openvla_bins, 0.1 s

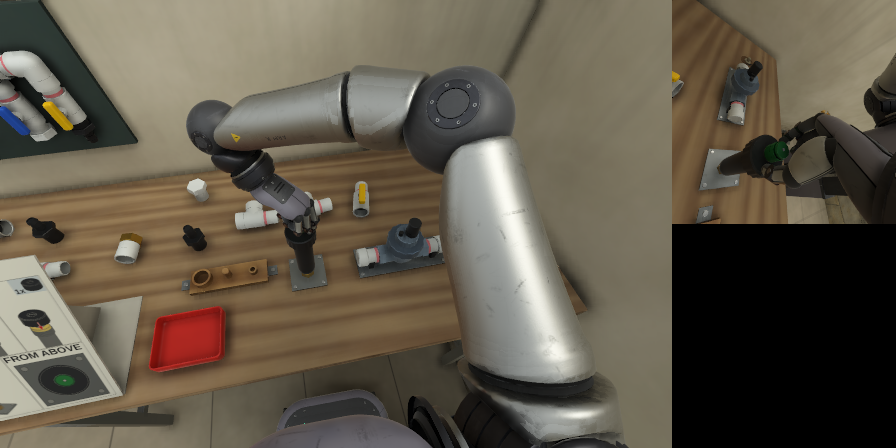R -67 0 514, -1 56 83, 89 38 -24, 21, tips 13 16 104, 13 63 105, 5 37 62, -8 34 55. Base. Head -9 55. Camera 623, 0 -57 -82

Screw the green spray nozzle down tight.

128 128 128 128 105 94 66 128 128 128 128 128 128 128 128 128 128 128 128 128 128 128 128 128
